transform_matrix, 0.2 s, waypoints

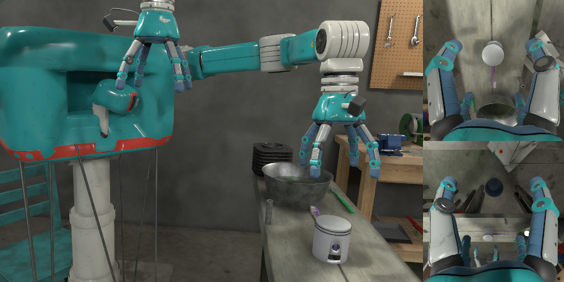R 355 13 303, 0 -1 -100, 0 100 -1, 126, tips 0 -73 123, 72 0 123, 0 72 123, -72 0 123. L 616 222 175, 10 -2 -100, 0 -100 2, 118, tips 0 66 124, 66 0 124, 0 -66 124, -66 0 124. Camera 888 -312 331, -74 64 -21, 65 76 4
right matrix: -1.000 0.001 0.001 0.355 0.001 1.000 -0.005 0.013 -0.001 -0.005 -1.000 0.303; gripper: 0.126; thumb: 0.000 -0.073 0.123; index: 0.072 0.000 0.123; middle: 0.000 0.072 0.123; ring: -0.072 0.000 0.123
left matrix: 0.995 -0.004 0.097 0.616 -0.002 -1.000 -0.021 0.222 0.097 0.021 -0.995 0.175; gripper: 0.118; thumb: 0.000 0.066 0.124; index: 0.066 0.000 0.124; middle: 0.000 -0.066 0.124; ring: -0.066 0.000 0.124

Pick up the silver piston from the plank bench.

right matrix: -1.000 0.001 0.001 0.355 0.001 1.000 -0.003 0.013 -0.001 -0.003 -1.000 0.303
left matrix: 0.995 -0.004 0.098 0.618 -0.002 -1.000 -0.021 0.222 0.098 0.021 -0.995 0.147; gripper: 0.103; thumb: 0.000 0.057 0.123; index: 0.056 0.000 0.123; middle: 0.000 -0.056 0.123; ring: -0.056 0.000 0.123
